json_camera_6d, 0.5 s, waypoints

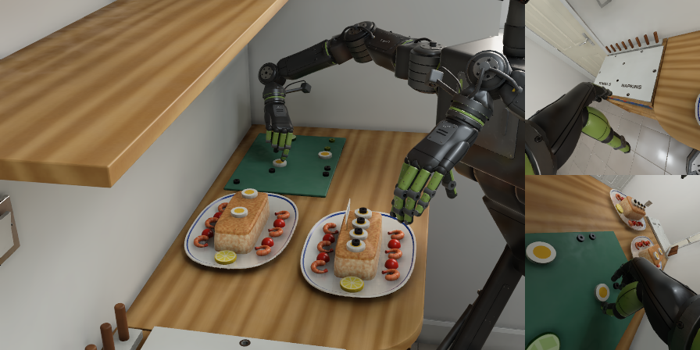R 50 -64 2024, -12 92 38, 29 40 -87, 31, tips 15 15 124, 15 78 125, 7 44 74, -10 41 66, -22 39 60. L 263 43 1146, 4 90 43, 85 -26 46, 96, tips 15 12 123, 21 -106 124, 4 -106 125, -13 -107 122, -28 -104 102. Base. Camera 858, -4 -90 -43
{"right": {"position": [0.050, -0.064, 2.024], "rotation": [0.951, -0.007, 0.309, 0.286, 0.398, -0.872], "gripper": 0.031, "thumb": [0.015, 0.015, 0.124], "index": [0.015, 0.078, 0.125], "middle": [0.007, 0.044, 0.074], "ring": [-0.010, 0.041, 0.066], "little": [-0.022, 0.039, 0.060]}, "left": {"position": [0.263, 0.043, 1.146], "rotation": [-0.525, -0.347, 0.777, 0.850, -0.256, 0.461], "gripper": 0.096, "thumb": [0.015, 0.012, 0.123], "index": [0.021, -0.106, 0.124], "middle": [0.004, -0.106, 0.125], "ring": [-0.013, -0.107, 0.122], "little": [-0.028, -0.104, 0.102]}, "base": [0.000, 0.000, 0.000]}

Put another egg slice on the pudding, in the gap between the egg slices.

{"right": {"position": [0.049, -0.041, 2.036], "rotation": [0.951, -0.010, 0.308, 0.286, 0.400, -0.871], "gripper": 0.031, "thumb": [0.015, 0.015, 0.124], "index": [0.015, 0.078, 0.125], "middle": [0.007, 0.044, 0.074], "ring": [-0.010, 0.041, 0.066], "little": [-0.021, 0.039, 0.059]}, "left": {"position": [0.263, 0.043, 1.146], "rotation": [-0.525, -0.347, 0.777, 0.850, -0.256, 0.461], "gripper": 0.096, "thumb": [0.015, 0.012, 0.123], "index": [0.021, -0.106, 0.124], "middle": [0.004, -0.106, 0.125], "ring": [-0.013, -0.107, 0.122], "little": [-0.028, -0.104, 0.102]}, "base": [0.000, 0.000, 0.000]}
